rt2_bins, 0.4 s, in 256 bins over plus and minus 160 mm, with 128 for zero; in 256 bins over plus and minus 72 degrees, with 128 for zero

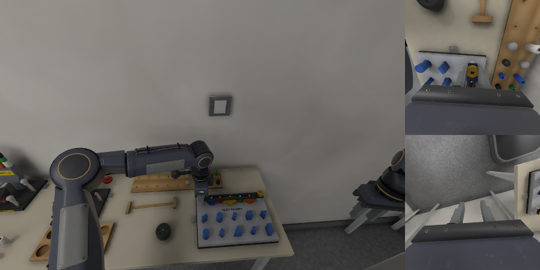R 268 -527 152, 0 0 -100, 21 98 0, 37. L 436 -39 73, 0 0 -100, 100 -4 0, 25. Base. Camera 59 -10 659, 79 -7 -60, -9 -100 0

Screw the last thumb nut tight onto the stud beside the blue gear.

0 128 128 128 128 128 128 169 128 128 128 128 128 44 254 128 128 128
